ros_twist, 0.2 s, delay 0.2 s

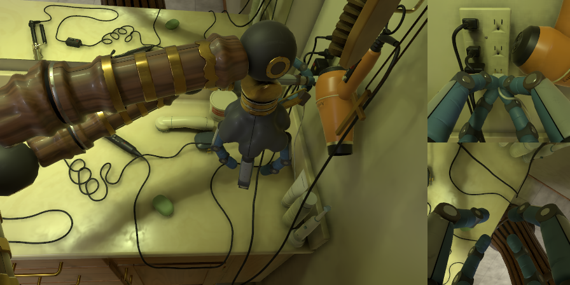R 610 -247 301, -5 -12 -99, -100 -2 5, 48, tips 0 -34 179, 34 0 179, 0 34 179, -33 1 179. L 855 -328 353, 32 -95 0, -67 -23 71, 2, tips 0 11 176, 11 0 175, 0 -11 176, -11 -1 176. Base. Camera 266 -212 852, 56 8 -82, 28 -96 10

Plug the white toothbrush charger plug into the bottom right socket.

right_twist: {linear: {x: 0.000, y: 0.000, z: 0.000}, angular: {x: 0.00, y: 0.00, z: 0.00}}
right_gripper: {position: 0.048}
right_thumb: {thumb_x: 0.000, thumb_y: 0.000, thumb_z: 0.000}
right_index: {index_x: 0.000, index_y: 0.000, index_z: 0.000}
right_middle: {middle_x: 0.000, middle_y: 0.000, middle_z: 0.000}
right_ring: {ring_x: 0.000, ring_y: 0.000, ring_z: 0.000}
left_twist: {linear: {x: 0.000, y: 0.000, z: 0.000}, angular: {x: 0.00, y: 0.00, z: 0.00}}
left_gripper: {position: 0.000}
left_thumb: {thumb_x: 0.000, thumb_y: 0.000, thumb_z: 0.000}
left_index: {index_x: 0.000, index_y: 0.000, index_z: 0.000}
left_middle: {middle_x: 0.000, middle_y: 0.000, middle_z: 0.000}
left_ring: {ring_x: 0.000, ring_y: 0.000, ring_z: 0.000}
cmd_vel: {linear: {x: 0.000, y: 0.000}, angular: {z: 0.00}}
